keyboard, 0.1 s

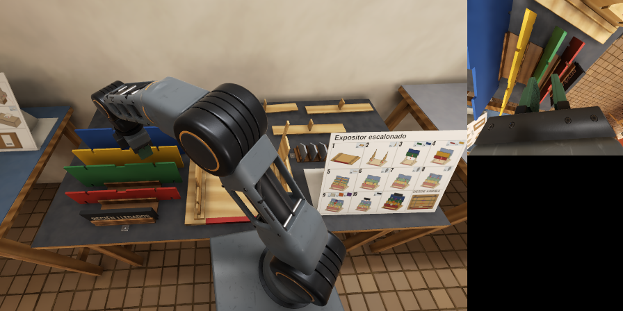R -274 508 384, 0 100 0, 63 0 -77, 24. Base. Camera 720, 0 81 58, 100 0 0

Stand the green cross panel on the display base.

> a11 f1 s1 e4
